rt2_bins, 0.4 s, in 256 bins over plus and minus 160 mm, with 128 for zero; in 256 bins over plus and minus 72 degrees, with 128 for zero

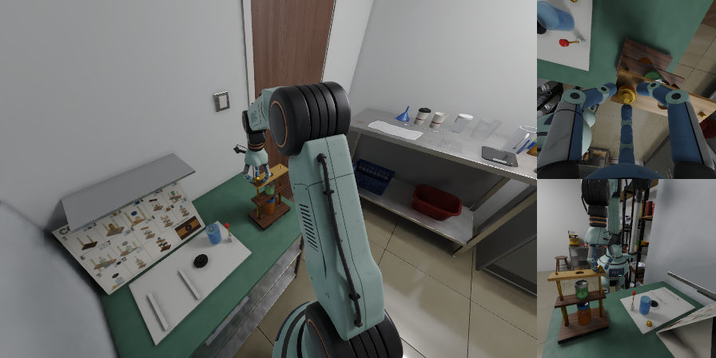R 506 -197 292, 1 0 -100, -15 -99 0, 34, tips 0 -25 147, 22 13 146, -21 13 147. Base. Camera 33 154 781, 58 -51 -64, -66 -75 0

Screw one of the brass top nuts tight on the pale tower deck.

0 128 128 128 127 128 208 194 128 128 128 128 128 128 128 128 128 128 128 128
